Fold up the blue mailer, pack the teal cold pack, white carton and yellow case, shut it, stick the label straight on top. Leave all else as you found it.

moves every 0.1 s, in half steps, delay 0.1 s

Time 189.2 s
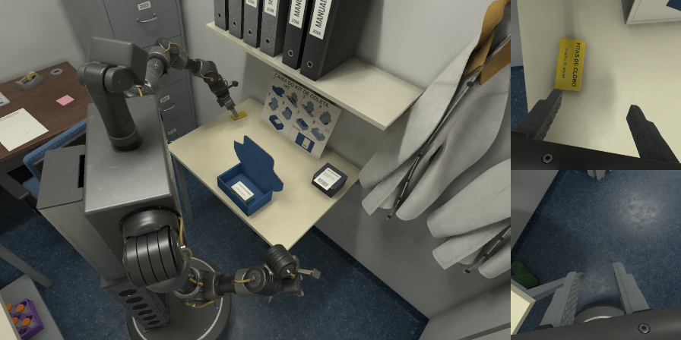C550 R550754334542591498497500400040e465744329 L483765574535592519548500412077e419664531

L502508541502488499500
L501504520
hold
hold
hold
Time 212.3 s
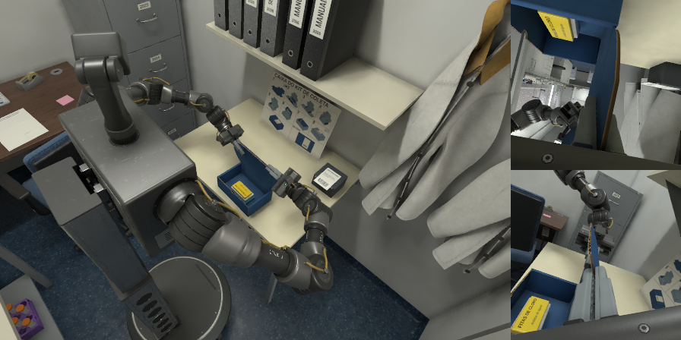C550 R523728443436504577556433549002e549709327 L500747476562539432575499567003e397695513

R492526493566500425500
R495528494564500426500
R499530498566500425500
R503530501565500424500
R506528504560500428500
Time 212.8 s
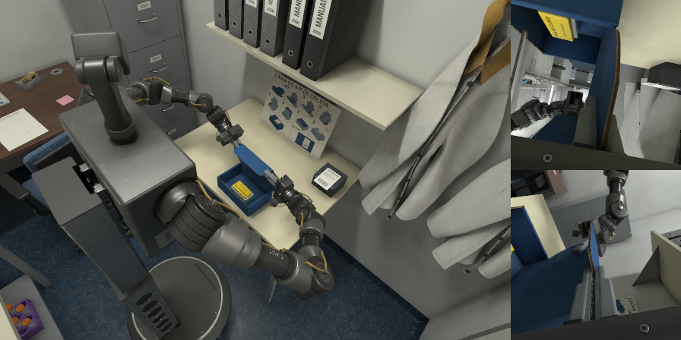C550 R521734441437499578497400496002e549709326 L500747476562539432575499567003e397695513

R508526507559500433500
R508522507551500441500
R508516507540502454500 L498500501500500500500
R504512505523502471500
R503506501
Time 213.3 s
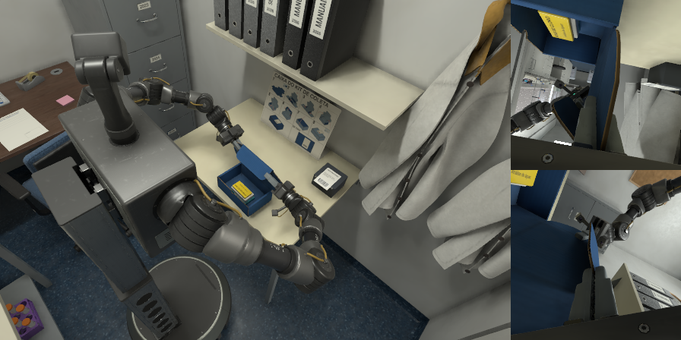C550 R522739442436496577448429453002e550708331 L500747476562539432575499567003e397695513

R499500498486500513500
R495492494465500537500
R491484491448500557500
R491480491440500568500
R495476494437500571500
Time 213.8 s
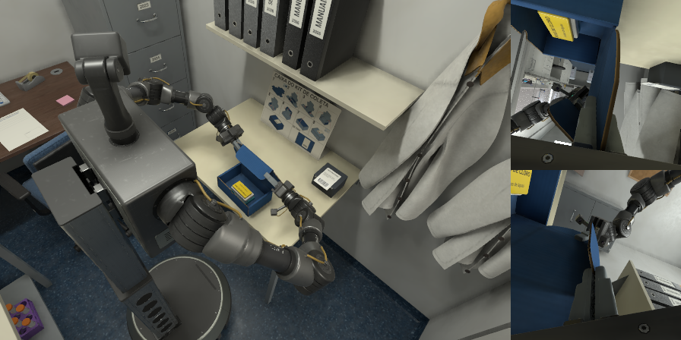C550 R522738442437497577461415465002e550708329 L500747476562539432574499567003e397695513

R498478496440500568533e499498485
R499480498450500556500
R502486499463500543500
R501488502475500530500
R501492502483500520500
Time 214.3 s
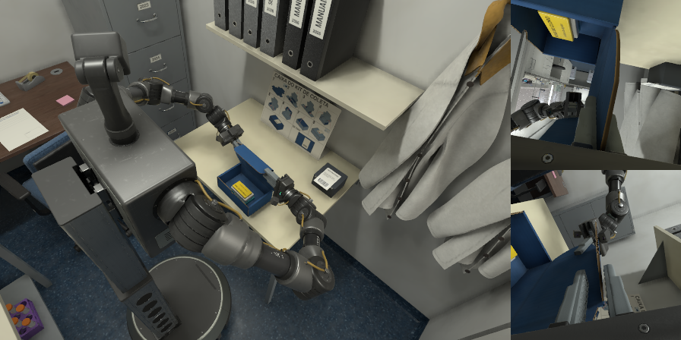C550 R521733441437501578512401511027e549708325 L500747476562539432574499567003e397695513

R498494501491500509500 L500500500
R500498500
hold
hold
hold
R512498488 L500500500500500500507
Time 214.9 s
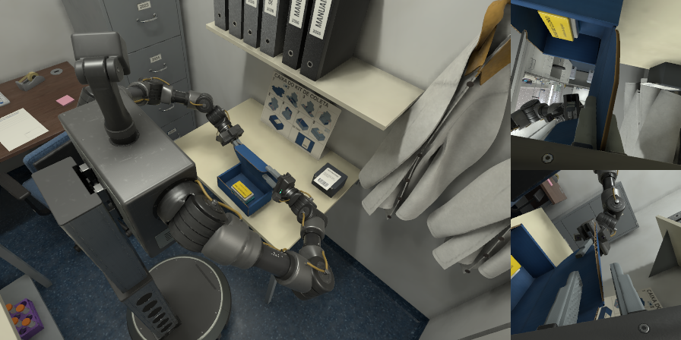C550 R521732441437502578520404519035e549708325 L500747476562539432574500567003e397695513

R524496472498500501500 L500500500500500500528
R545498451492504506500
R559498438479508512500
R563500442455516527500 L495496504
R558500456434526539500 L488490512498500501500
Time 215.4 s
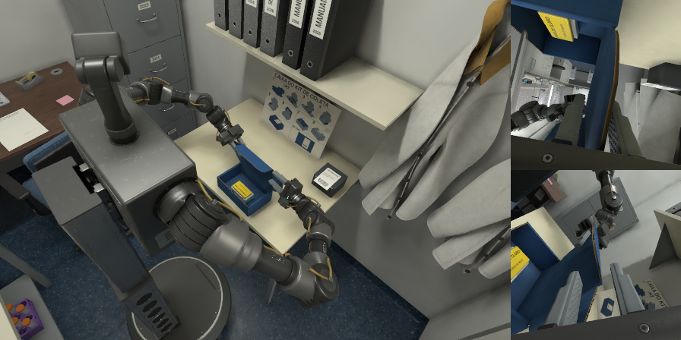C550 R529731432439504579525406524035e551705317 L500747476562539432574500567031e397695513

R552502470418532547500 L477484527
R548506481414530551500 L470482535497500499500
R539518494424520562500 L467486536492500493500
R526532507440512569500 L471492532484500486500
R503544523463502570500 L480500523481500485500
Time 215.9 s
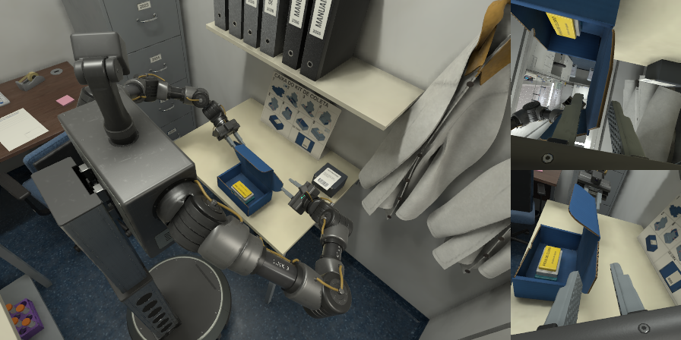C550 R543734425447535578569463563035e555696315 L493743483563535430574500567031e391693515

R487546537482496562500 L491502513484500486500
R470538544492496542500 L496502506490500489500
R466524544496498520500
R468514534
R477508522500500500497 L498500496500500500497
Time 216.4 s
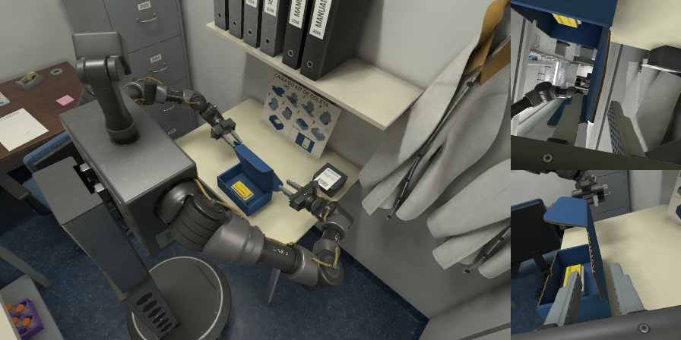C550 R538742434435523573574500567035e553704331 L491743486565522428574500567031e390696513

hold
hold
R500500500502500499497 L500500500500500500497
R500500500
R500500500500500500497 L500498500500500500497
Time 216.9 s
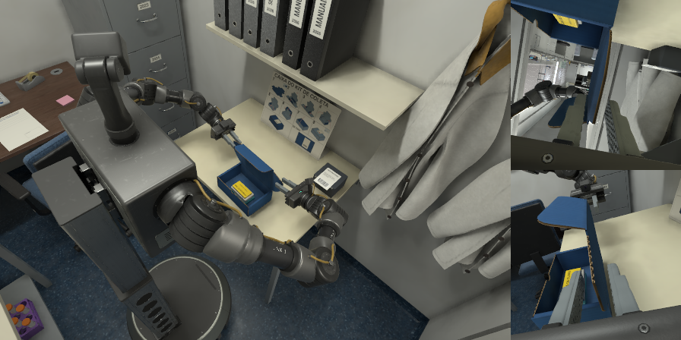C550 R536743436435523573575500567029e552705332 L491743486565522428574500567025e390696513

R500500500
R500500500500500500497 L500500500500500500497
hold
R500500500500500500497 L500500500500500500497
hold
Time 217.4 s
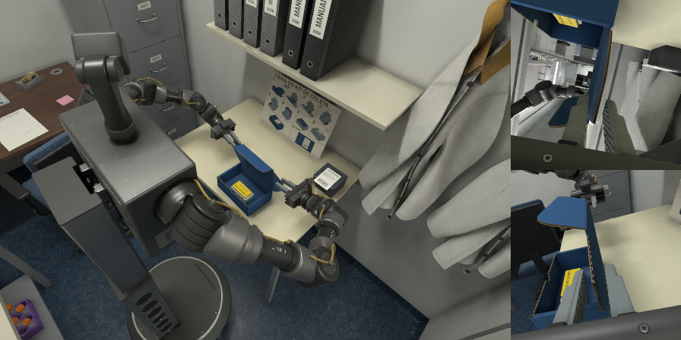C550 R536743437435522573575500567023e552705332 L491743486565522427574500567019e390696513

R500500500500500500497 L500500500500500500497
hold
R500500500500500500497 L500500500500500500497
hold
R499498498500500500497 L500498500500500500497
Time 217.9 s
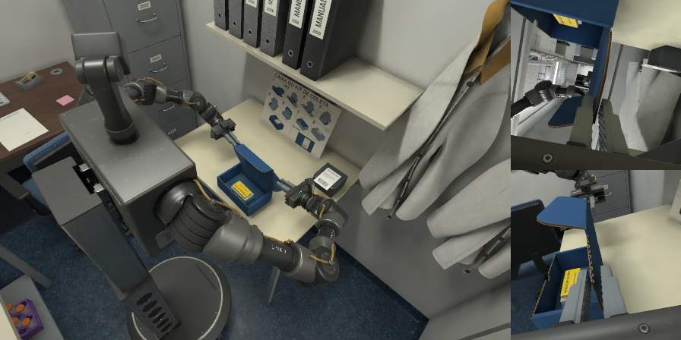C550 R536743437435523573575500567014e552705332 L491743486565522428574500567009e390696513

hold
R500500500500500500497 L500500500500500500497
hold
R500500500500500500497
L500500500500500500507
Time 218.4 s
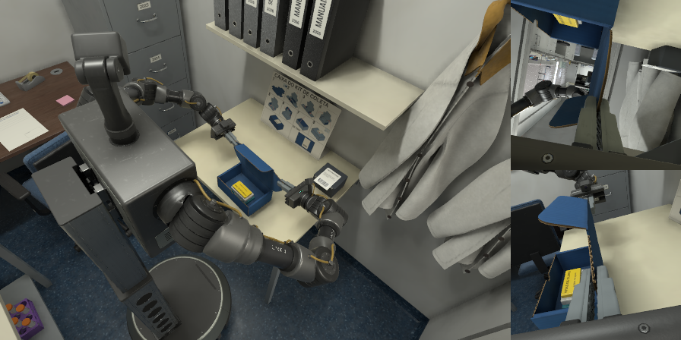C550 R536743437435522573575500567006e552705332 L491743486565522427574500567002e390696513

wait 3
R500500500500500500507
hold
hold
R495500498500516500500 L497500495500484500500e462510494
R490500494500532500500 L493500490500468500500
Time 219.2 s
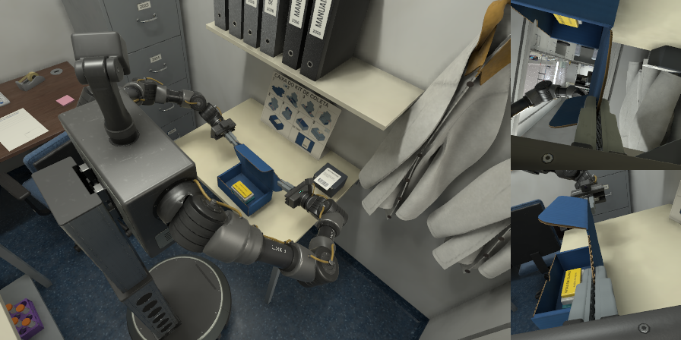C550 R536743436435522573574500567002e552705332 L491743486565522427574500567003e390696513

R479502490502552499500 L487502482500448500500
R477502489502568499500e418564387 L487502478500434500500
R472500494501578502500 L489500474500422500500
R472500498501582502500 L495500471497418499500
R473498504504584503500 L499498471496416497500
